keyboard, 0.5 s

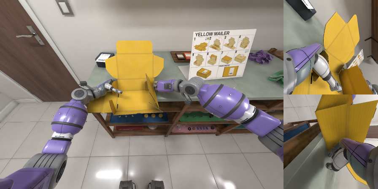R 121 433 424, 0 67 75, -100 1 -1, 22, tips 15 28 124, 21 65 125, 3 67 125, -12 65 122. L -109 389 397, 100 5 -2, -1 -20 -98, 96, tips 16 19 119, 21 -114 120, 4 -113 122, -12 -113 119. Base. Head 0 50. Camera 1316, 0 77 64, 100 0 0

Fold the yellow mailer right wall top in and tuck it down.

R> d28 r14 z4 middle 0 -4 0 L> a9 r5 w1 k8 q1 index -1 2 0
